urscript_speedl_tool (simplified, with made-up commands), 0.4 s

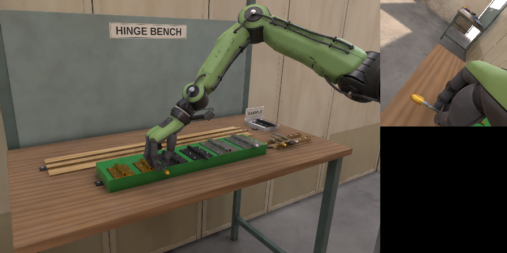R -80 355 781, -9 99 -6, -85 -11 -51, 1, tips 15 39 124, 23 54 126, 6 55 125, -10 43 56. Base. Camera 431, 1 29 96, 100 -2 0

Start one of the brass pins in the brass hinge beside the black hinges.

speedl(in_tool([-0.006, 0.001, 0.044, 0.17, -0.01, 0.08]), a=5)
rq_move(255)
set_thumb([0.000, 0.000, 0.000])
set_index([0.000, 0.000, 0.000])
set_middle([0.000, 0.000, 0.000])
set_ring([0.000, 0.000, 0.000])
set_base([0.000, 0.000, 0.000])
